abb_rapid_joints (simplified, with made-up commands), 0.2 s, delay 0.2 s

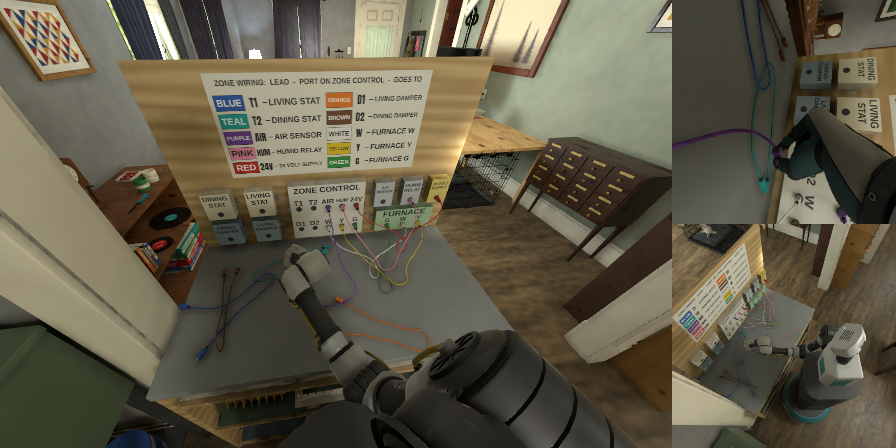R joints 14 2 92 -7 -52 -47, 570 -299 926, 38 -57 -73, 83 56 0, 2, tips 14 31 125, 16 53 126, 6 44 66, -9 40 59, -21 40 53. Torso joints 440. Base. Head -38 39. Camera 60 -56 1554, 61 -47 -63, -61 -79 0
MoveAbsJ [13.6,1.7,92.0,-7.2,-51.7,-47.1], v10, fine, tool0;
g_MoveTo 2.2;
Set_thumb [13.6,30.9,124.8];
Set_index [16.4,52.6,125.9];
Set_middle [6.1,43.6,66.3];
Set_ring [-9.5,40.5,58.8];
Set_little [-21.1,39.8,53.3];
Set_torso [440.2];
Set_base [0.0,0.0,0.0];
Set_head [-37.6,39.1];

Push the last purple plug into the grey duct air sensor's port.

MoveAbsJ [16.2,8.3,106.4,1.5,-70.3,-53.4], v300, fine, tool0;
g_MoveTo 0.0;
Set_thumb [17.2,54.2,116.9];
Set_index [21.2,29.9,116.2];
Set_middle [6.1,44.6,63.3];
Set_ring [-10.5,42.0,55.8];
Set_little [-21.1,40.8,51.3];
Set_head [-37.7,39.1];
